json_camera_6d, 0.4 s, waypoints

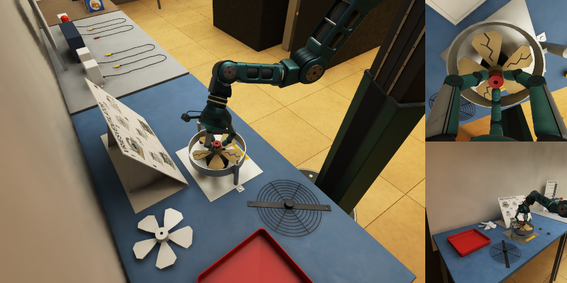R 14 5 845, 4 69 73, 47 -65 59, 34, tips 0 -26 153, 22 13 152, -22 13 152. Base. Camera 717, -4 -69 -72
{"arm": {"position": [0.014, 0.005, 0.845], "rotation": [-0.880, -0.316, 0.354, 0.472, -0.654, 0.590], "gripper": 0.034, "thumb": [0.000, -0.026, 0.153], "index": [0.022, 0.013, 0.152], "middle": [-0.022, 0.013, 0.152]}, "base": [0.000, 0.000, 0.000]}

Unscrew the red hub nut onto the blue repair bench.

{"arm": {"position": [0.014, 0.005, 0.845], "rotation": [-0.522, -0.608, 0.599, 0.852, -0.401, 0.336], "gripper": 0.024, "thumb": [0.000, -0.022, 0.153], "index": [0.019, 0.011, 0.152], "middle": [-0.014, 0.008, 0.153]}, "base": [0.000, 0.000, 0.000]}
